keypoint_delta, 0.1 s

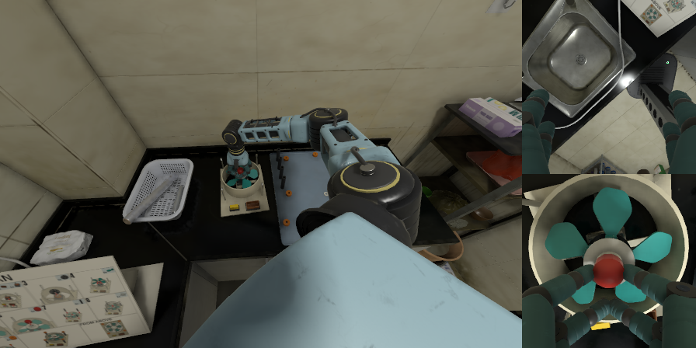R -92 606 490, 0 100 0, 100 0 -4, 21, tips 18 -19 130, 19 18 130, -19 6 125, -19 -5 125. L -395 270 -247, 0 100 0, 67 0 74, 112, tips 19 66 131, 19 -66 131, -19 -66 131, -19 66 131. Base. Head -48 51. Camera 712, 0 78 62, 100 0 0

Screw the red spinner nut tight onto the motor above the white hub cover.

R501501500504499499495499499t500499500i500501500m500501500r500499500 L500500500 B500500500
